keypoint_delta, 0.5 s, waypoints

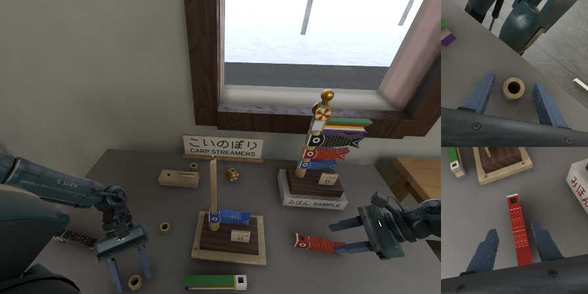R 303 522 265, -71 69 15, 20 0 98, 48. L -214 574 188, 32 68 -66, -90 0 -43, 56. Base. Camera 594, 0 63 78, 100 0 0

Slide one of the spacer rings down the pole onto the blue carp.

L500502499538500517463501482
